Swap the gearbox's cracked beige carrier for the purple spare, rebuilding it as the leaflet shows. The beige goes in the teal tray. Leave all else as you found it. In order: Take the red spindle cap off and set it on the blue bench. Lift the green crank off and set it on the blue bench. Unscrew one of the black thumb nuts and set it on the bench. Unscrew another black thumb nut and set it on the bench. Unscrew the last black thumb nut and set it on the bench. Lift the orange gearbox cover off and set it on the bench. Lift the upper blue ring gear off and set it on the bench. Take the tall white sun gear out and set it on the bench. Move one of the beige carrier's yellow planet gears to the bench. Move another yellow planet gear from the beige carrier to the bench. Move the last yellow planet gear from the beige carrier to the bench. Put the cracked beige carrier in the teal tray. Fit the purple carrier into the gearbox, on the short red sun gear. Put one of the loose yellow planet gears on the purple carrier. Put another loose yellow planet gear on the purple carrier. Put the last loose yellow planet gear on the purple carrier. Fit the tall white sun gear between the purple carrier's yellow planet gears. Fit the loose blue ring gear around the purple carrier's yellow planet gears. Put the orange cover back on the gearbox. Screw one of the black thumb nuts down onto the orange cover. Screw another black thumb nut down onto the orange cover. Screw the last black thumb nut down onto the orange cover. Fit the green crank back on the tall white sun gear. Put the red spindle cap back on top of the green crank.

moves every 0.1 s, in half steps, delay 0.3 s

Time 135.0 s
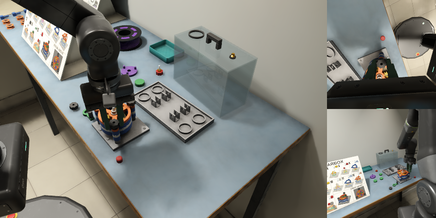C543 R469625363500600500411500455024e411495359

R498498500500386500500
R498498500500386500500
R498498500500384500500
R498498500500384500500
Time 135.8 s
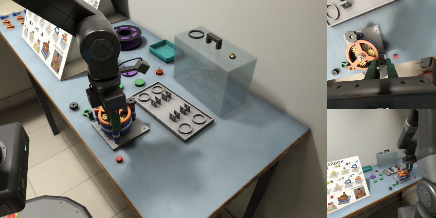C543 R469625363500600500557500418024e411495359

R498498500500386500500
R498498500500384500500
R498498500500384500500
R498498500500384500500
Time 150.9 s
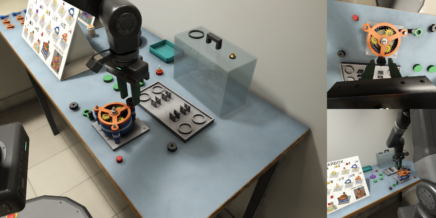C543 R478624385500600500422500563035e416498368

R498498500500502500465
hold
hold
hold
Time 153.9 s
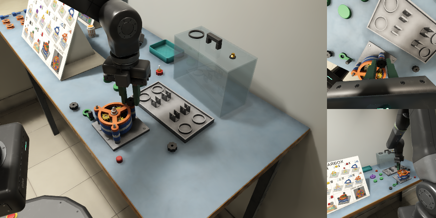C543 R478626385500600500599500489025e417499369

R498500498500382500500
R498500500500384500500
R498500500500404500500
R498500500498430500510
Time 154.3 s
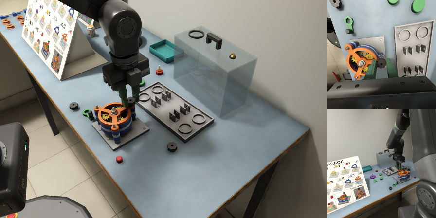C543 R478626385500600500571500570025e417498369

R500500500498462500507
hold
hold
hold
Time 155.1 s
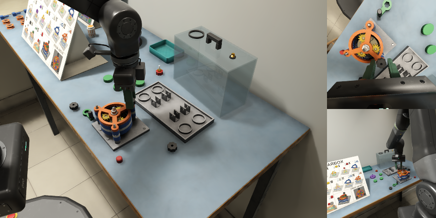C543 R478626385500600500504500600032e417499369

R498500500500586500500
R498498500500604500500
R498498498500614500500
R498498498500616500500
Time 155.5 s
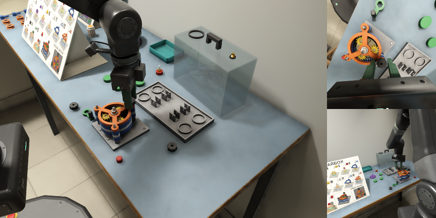C543 R478626384500600500525500597032e417499369

R498500500500616500500
R498500500500614500500
R498500500500614500500
R498498500500616500500
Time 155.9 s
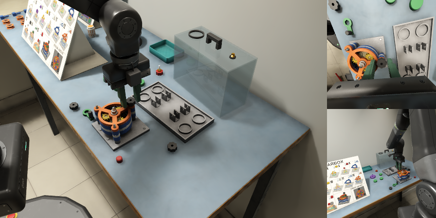C543 R478626384500600500587500549032e417499369

R500498500500616500500
R500498498500614500500
R498500498500614500500
R498500500500616500500
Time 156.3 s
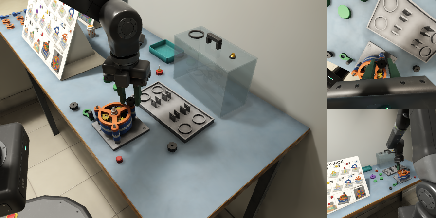C543 R477626385500600500594500467032e417499369

R498498500500616500500
R498498500500616500500
R498498498500616500500
R498500500500614500500
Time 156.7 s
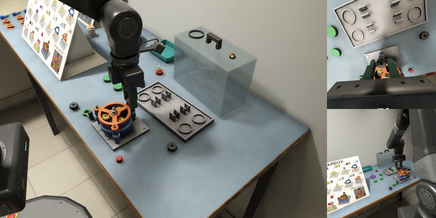C543 R478626384500600500537500407032e417499369

R498500500500614500500
R498500500500616500500
R498498498500616500500
R498498498500614500500
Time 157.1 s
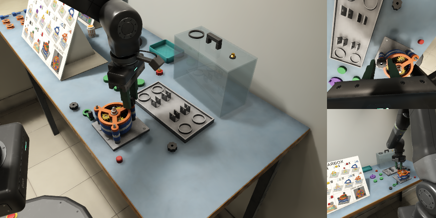C543 R478626384500600500454500411032e417499369

R500498500500614500500
R500500500500612500500
R498500500500592500500
R498498498500566500468
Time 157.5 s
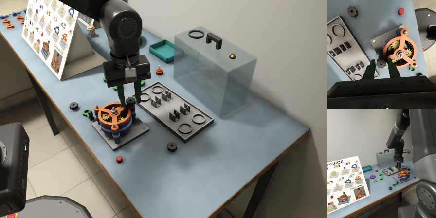C543 R477626384500600500403500476032e417499369

R498498498498536498500
hold
R498500500500502500500
hold
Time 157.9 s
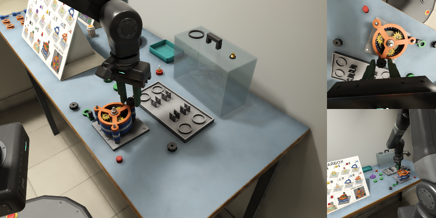C543 R478626384500600500409499542032e417499369

hold
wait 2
R498498500500470500500
R498498500500440500500
R498498500500412500500
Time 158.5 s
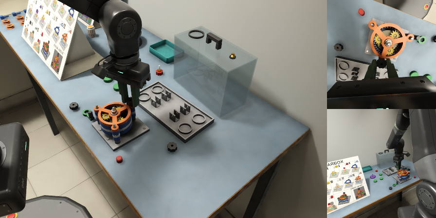C543 R478626384500600500412500547024e417499369

R498498500500394500500
R498498500500388500500
R498498500500386500500
R498498500500384500500
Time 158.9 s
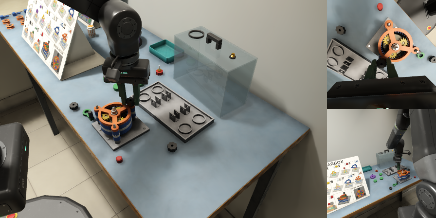C543 R478626384500600500400500500024e417498369

R498498500500384500500
R498498500500384500500
R498498500500384500500
R498498500500386500500
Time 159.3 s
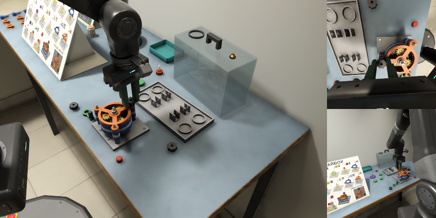C543 R478626384500600500434500425024e417498369

R498498500500386500500
R498498500500384500500
R496498500500384500500
R498498500500384500500
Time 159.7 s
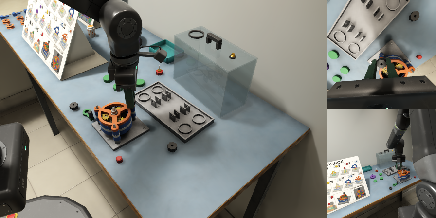C543 R478626384500600500513500401024e417498369

R498498500500384500500
R498498498500386500500
R498498498500386500500
R498498498500384500500
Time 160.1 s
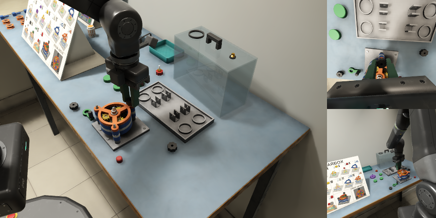C543 R478626385500600500584500445024e417499369

R498498498500384500500
R498498498500384500500
R498498498500384500500
R498498498500384500500
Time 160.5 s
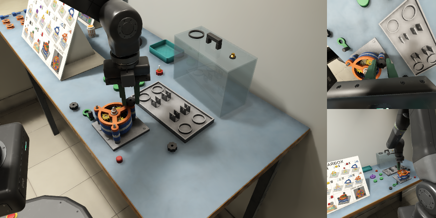C543 R478626385500600500596500527024e417499369

R498498498500390500500
R498498500500410500500
R500498500500434500510
R500498500500464500507
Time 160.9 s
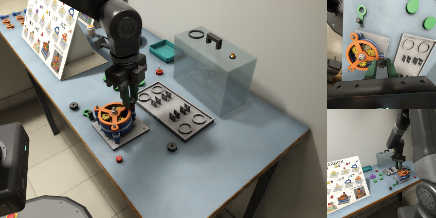C543 R477625385500600500543500590024e417499369

R500498500500486500500
hold
R498500498500506500500
R498500498500530500500
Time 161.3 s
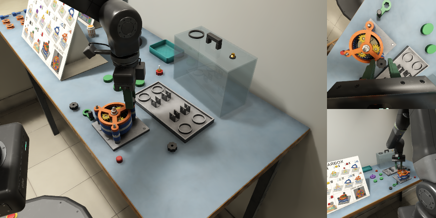C543 R478625385500600500504500600034e417499369

R498500498500558500500
R498498500500586500500
R498498500500604498500
R498498500500612498500
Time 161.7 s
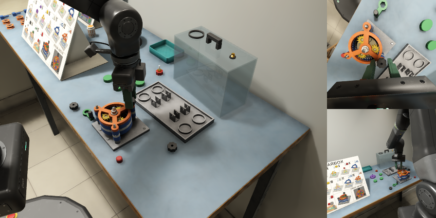C543 R478625384500600500518500598031e417499369

R498500500500616500500
R498500500500616500500
R498498498500616500500
R498498498500616500500
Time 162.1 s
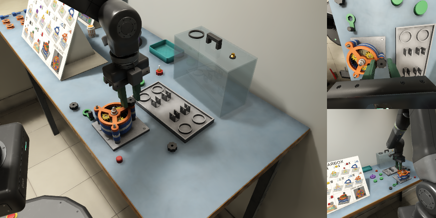C543 R478625385500600500581500558031e417498369

R498498500500614500500
R498500500500614500500
R498500500500616500500
R498500498500616500500
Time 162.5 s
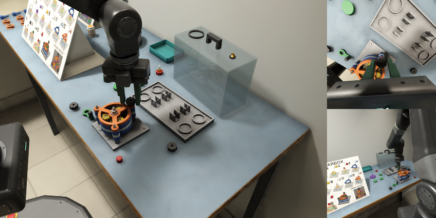C543 R478625384500600500597500477031e417498369

R500498500500614500500
R500498500500614500500
R498498500500616500500
R498500498500616500500
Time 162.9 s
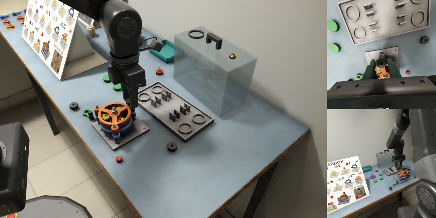C543 R477626384500600500546500411031e417499369

R498500498500616498500
R498498500500616498500
R498498500500614500500
R498498500500614500500
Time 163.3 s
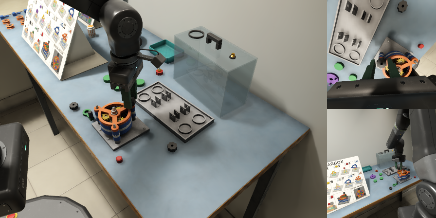C543 R478626384500600500464500407031e417499369

R498500500500616500500
R498498500500616500500
R500498498500612500500
R498500498500592498500
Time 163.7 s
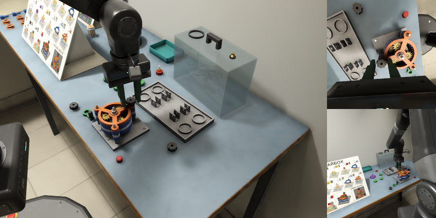C543 R478625385500600500406500466031e417498369

R498500500500566498468
R498498500500534500500
R500498500500512500500
hold
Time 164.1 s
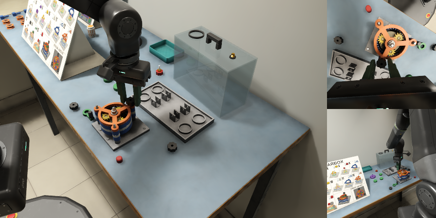C543 R477626384500600500408500538031e417498369

hold
hold
hold
hold
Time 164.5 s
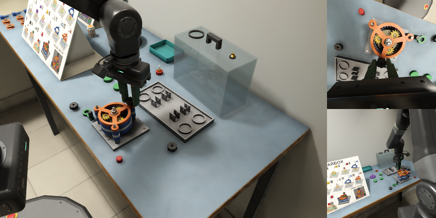C543 R478625385500600500412500547025e417498369

R498500498500470500500
R498500498500440500500
R498500498500414500500
R498500498500396500500
R498500498500386500500
R498500498500384500500
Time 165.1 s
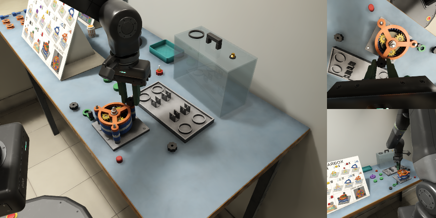C543 R478625385500600500402500520025e417498369

R498500498500384500500
R498500498500384500500
R498500498500384500500
R498500500500386500500
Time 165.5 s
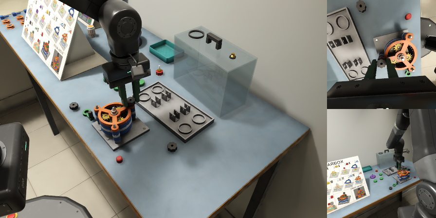C543 R478625385500600500420500441025e417498369

R500500500500386500500
R500500500500384500500
R500500500500384500500
R500500500500384500500
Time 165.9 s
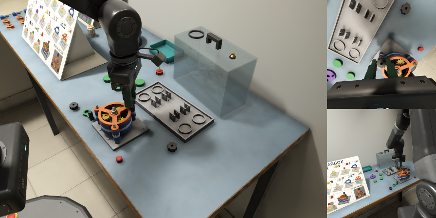C543 R477625384500600500492500400025e417498369

R500500500500384500500
R500500500500386500500
R498500500500386500500
R498500500500384500500
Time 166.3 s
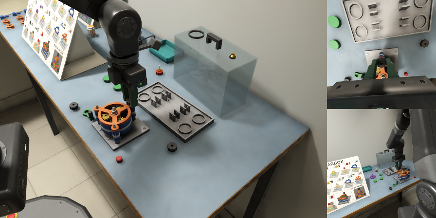C543 R478625384500600500570500429025e417498369

R498500500500384500500
R498500500500384500500
R498500500500384500500
R498500500500386500500
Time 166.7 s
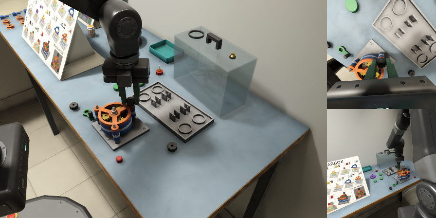C543 R478625384500600500600500506025e417498369

R498500500500386500500
R498500500500388500500
R498500500500408500500
R498500500500434500510
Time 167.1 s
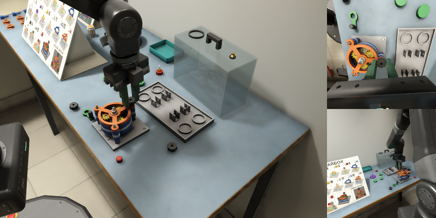C543 R478625384500600500562500579025e417498369

R498500500500464500507
hold
R498500500500498500500
R498498500500504500500
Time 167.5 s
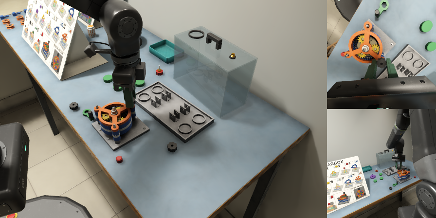C543 R478625384500600500506500600025e417498369

R498498500500528500500
R498498498500558498500
R498498498500586498500
R498498500500606500500
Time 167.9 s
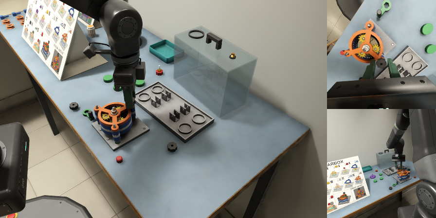C543 R478625385500600500507500600032e417498369

R500500500500614500500
R500500500500614500500
R498500500500614500500
R498498498500616500500
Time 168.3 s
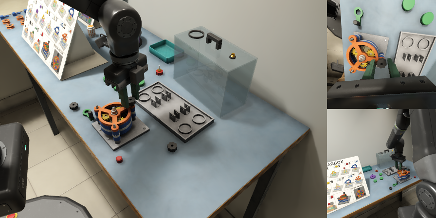C543 R478625385500600500567500574032e417498369

R498498498500616500500
R498498500500616500500
R498500500500614500500
R498500500500614500500
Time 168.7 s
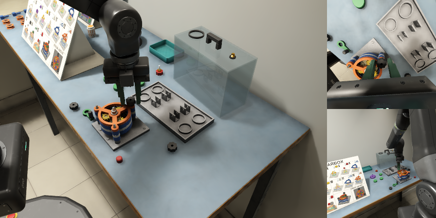C543 R478625384500600500600500498032e417498369

R498500498500616500500
R498498500500616500500
R498498500500616500500
R498498500500614500500
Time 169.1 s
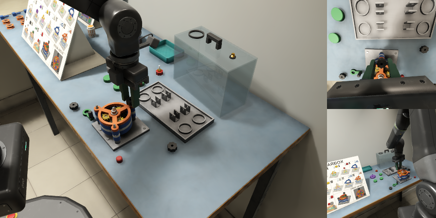C543 R478625385500600500564500423032e417498369

R498500498500614500500
R500500498500616500500
R498498500500616498500
R498498500500616498500
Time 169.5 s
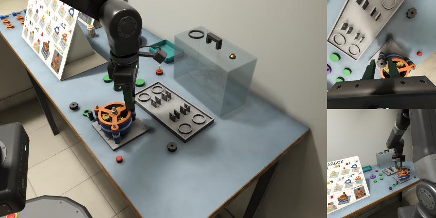C543 R477625385500600500485500401032e417498369

R498498500500614500500
R500500498500614500500
R498500498500616500500
R498498500500612500500
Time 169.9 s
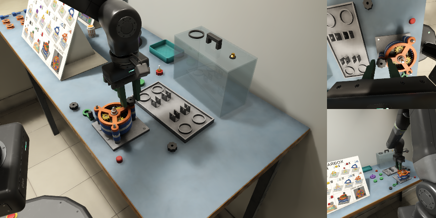C543 R477625385500600500415500447032e417498369

R498498500500592500500
R498500500500566498468
R498500498500536498500
hold
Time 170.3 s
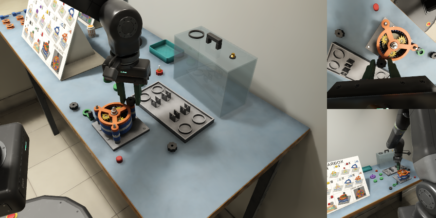C543 R478625385500600500403500526032e417498369

hold
hold
hold
hold
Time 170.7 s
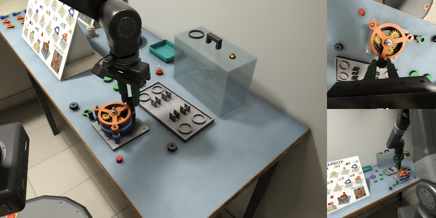C543 R478625384500600500412500547025e417498369

hold
R498498500500472500500
R498498500500440500500
R498498500500412500500
R498498500500396500500
R498498500500388500500
R498498500500384500500
